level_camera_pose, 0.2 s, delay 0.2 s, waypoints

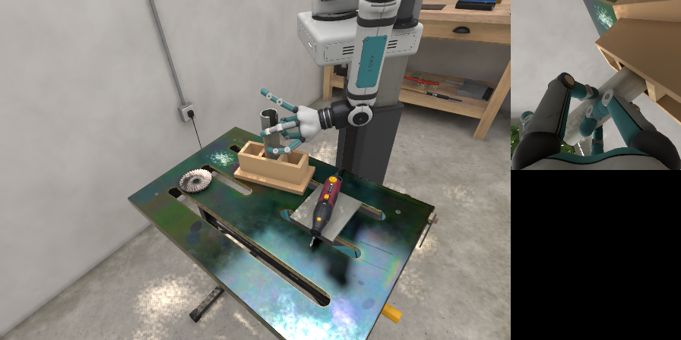R -7 452 690, -96 25 10, -12 -6 -99, 61, tips 0 -7 134, -20 7 93, 27 48 148, -26 46 149, -114 -38 127. Camera 598, -7 65 76, 99 11 0
R498613422404525510488494401061t500500500i500500500m500500500r500500500l500500500

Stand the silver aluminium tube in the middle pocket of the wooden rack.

R498613422404525510488494401083t500486501m513514499r487514500l496499495
